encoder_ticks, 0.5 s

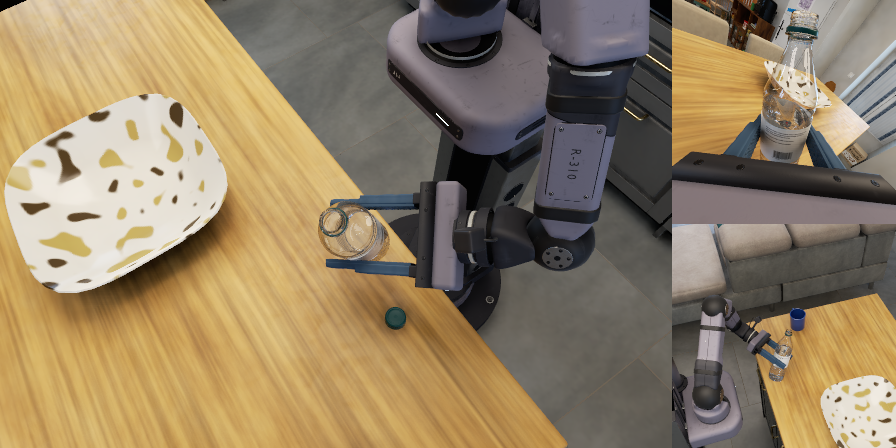R joints -66 41 114 -61 81 -46, 392 159 116, 64 -69 -34, -59 -72 36, 69. Torso joints 872. Camera 524 436 706, -20 -44 -88, -84 54 -8
1301,2516,3344,1349,2974,1526,69,872

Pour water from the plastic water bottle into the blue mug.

1306,2541,3235,1352,2930,1220,59,872
